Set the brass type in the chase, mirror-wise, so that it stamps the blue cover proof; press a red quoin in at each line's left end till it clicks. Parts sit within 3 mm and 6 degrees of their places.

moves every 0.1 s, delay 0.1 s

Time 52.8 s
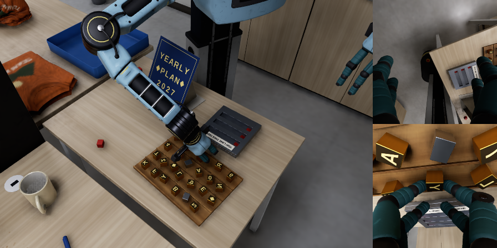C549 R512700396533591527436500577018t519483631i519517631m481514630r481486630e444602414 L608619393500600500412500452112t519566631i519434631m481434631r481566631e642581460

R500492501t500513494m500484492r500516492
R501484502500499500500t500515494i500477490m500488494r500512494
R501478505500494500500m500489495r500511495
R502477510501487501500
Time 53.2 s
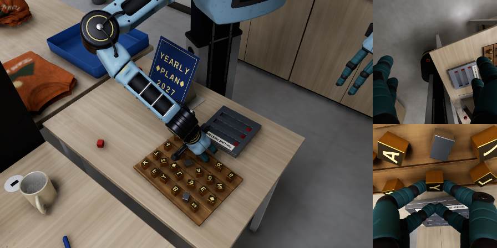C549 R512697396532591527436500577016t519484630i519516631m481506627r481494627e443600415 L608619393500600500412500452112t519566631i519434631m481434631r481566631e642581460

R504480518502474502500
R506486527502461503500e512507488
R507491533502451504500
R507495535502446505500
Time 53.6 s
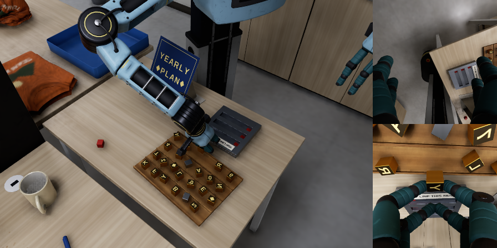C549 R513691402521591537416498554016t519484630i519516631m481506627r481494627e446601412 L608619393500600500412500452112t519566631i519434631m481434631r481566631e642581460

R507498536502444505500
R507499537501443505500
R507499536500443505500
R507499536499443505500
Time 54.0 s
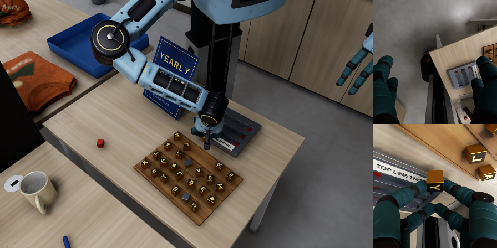C549 R515691414491590542400492495016t519484630i519516631m481506627r481494627e454609407 L608619393500600500412500452112t519566631i519434631m481434631r481566631e642581460

R507500534498444505500
R507501532497447505500
R506502526497457504500
R504503519498469502500
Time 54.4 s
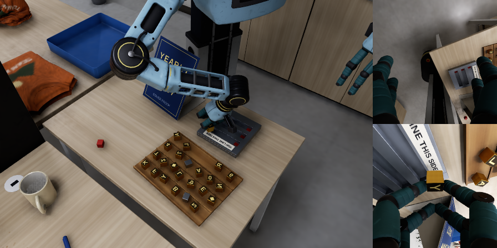C549 R516691424464590525423486438016t519484630i519516631m481506627r481494627e466617403 L608619393500600500412500452112t519566631i519434631m481434631r481566631e642581460

R502502511499482501500
hold
hold
hold
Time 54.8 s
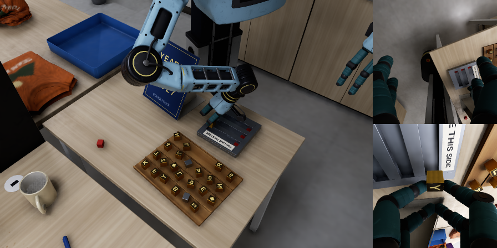C549 R517692427458590515438484423016t519484630i519517631m481506627r481494627e469619403 L608619393500600500412500452112t519566631i519434631m481434631r481566631e642581460

hold
R500505502
R499510503
R499512503
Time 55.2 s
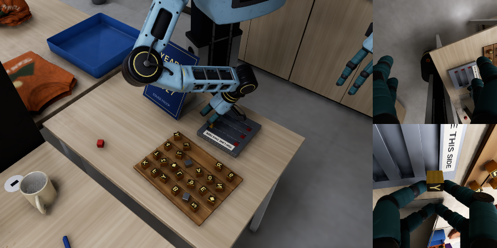C549 R517693427458589515438484423016t519484630i519517631m481506627r481494627e469619403 L608619393500600500412500452112t519566631i519434631m481434631r481566631e642581460

R499511502
R501507502501500499500
R501504502502500498500
R500502501505500496500t500513496i500476489
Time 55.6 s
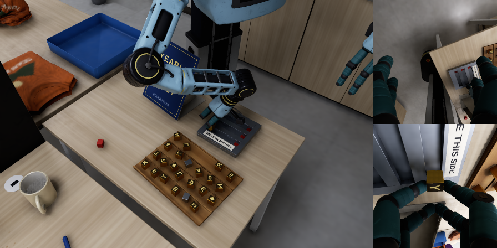C549 R517696428459590516438485423016t519484630i519516631m481506627r481494627e469620404 L608619393500600500412500452112t519566631i519434631m481434631r481566631e642581460

R498502499508500493500
R497504499509500492500
R496506499508500493500
hold
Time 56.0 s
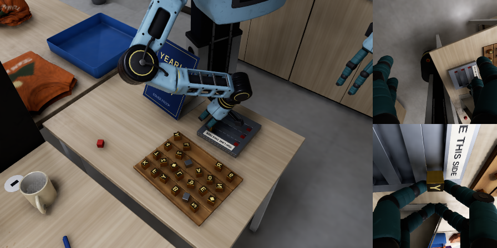C549 R516698427465591524437497422016t519484631i519517631m481506627r481494627e465618404 L608619393500600500412500452112t519566631i519434631m481434631r481566631e642581460

R498502501i500478490m500491495r500509495
R498500502501500499500t500511496i500480492m500493497r500507497
hold
hold
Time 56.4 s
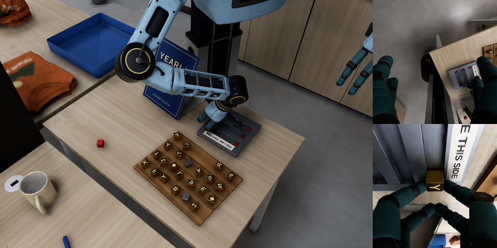C549 R515698427467591527437500422016t519484631i519516631m481506627r481494627e464617405 L608619393500600500412500452112t519566631i519434631m481434631r481566631e642581460

Ri500481492
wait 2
Rt500505498i500490496m500497498r500503498
Rt500499500i500499500m500500499r500500499
Rt500498500i500502500m500502500r500498500
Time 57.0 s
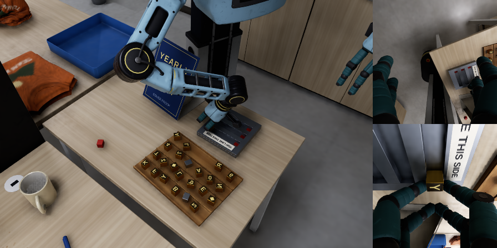C549 R515698427467591527437500422017t519483631i519517631m481506627r481494627e464617405 L608619393500600500412500452112t519566631i519434631m481434631r481566631e642581460

Rt500496500i500504500m500504500r500496500
Rt500495500i500506500m500509502r500491502
Rt500495500i500507500m500511503r500489503
Rt500496500m500510503r500490503
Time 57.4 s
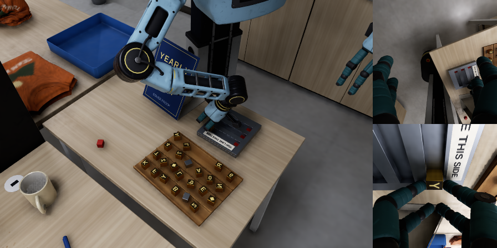C549 R515698427467591527437500422025t519479631i519520631m481512628r481488628e464617405 L608619393500600500412500452112t519566631i519434631m481434631r481566631e642581460

Rt500497500i500505500m500508502r500492502
hold
Ri500503501
Rt500501500i500499500m500499500r500501500
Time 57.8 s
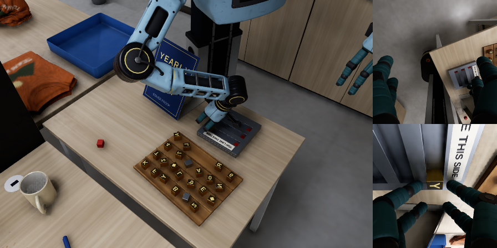C549 R515698427467591527437500422033t519476631i519525631m481521631r481479631e464617405 L608619393500600500412500452112t519566631i519434631m481434631r481566631e642581460

Rt500505499i500493499m500494499r500506499
R500498501t500506499i500490498m500491498r500509498
R500495501t500507498i500489497m500491497r500509497
R501490501t500499501i500502501m500505501r500495501
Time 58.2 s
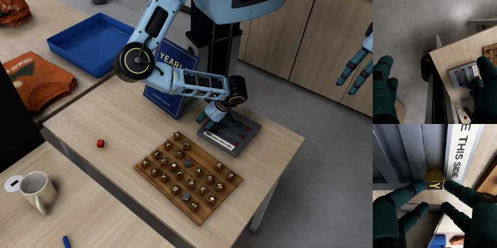C549 R515697427467591527437500422019t519481630i519517629m481513629r481487629e464617405 L608619393500600500412500452112t519566631i519434631m481434631r481566631e642581460

R501486501i500505502
R500483496t500496501i500506502
R498484488t500498500i500503501
R496487471500501501500
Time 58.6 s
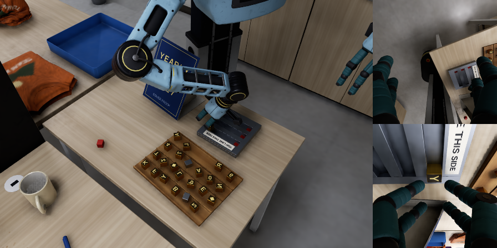C549 R515693426467591527437500422028t519478631i519522631m481521631r481479631e462615404 L608619393500600500412500452112t519566631i519434631m481434631r481566631e642581460

R494491451500502501500
R492494433500503501500
R491496422500503500500
R490498417499503500500
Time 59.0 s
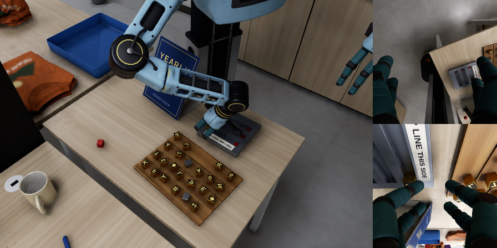C549 R513691407467590528435500424028t519478631i519522631m481521631r481479631e461611403 L608619393500600500412500452112t519566631i519434631m481434631r481566631e642581460

R490498415499503500500
R490500415499503500500
R490502417499503500500e529499485
R491505428
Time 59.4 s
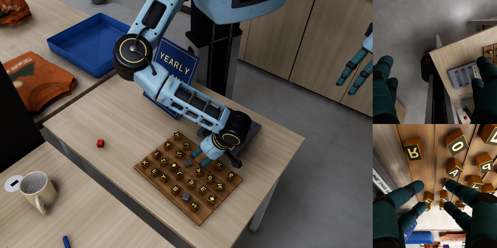C549 R510691379469590530432501427028t519478631i519522631m481521631r481479631e467610399 L608619393500600500412500452112t519566631i519434631m481434631r481566631e642581460

R493509445498501500500
R496510466
R498507484
hold
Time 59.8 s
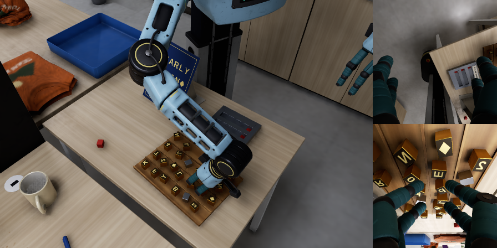C549 R508694364469590530431501428028t519478631i519522631m481521631r481479631e475611396 L608619393500600500412500452112t519566631i519434631m481434631r481566631e642581460

hold
hold
hold
R500506502499509500500
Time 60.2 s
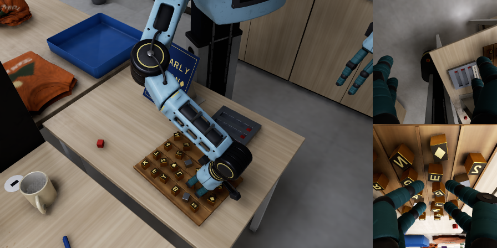C549 R508694364469590529431500427028t519478631i519522631m481521631r481479631e475611396 L608619393500600500412500452112t519566631i519434631m481434631r481566631e642581460

R499512504499517500500
R499515504500516500500
R500514503500510500500t500504500i500495500m500496500r500504500
R500509502
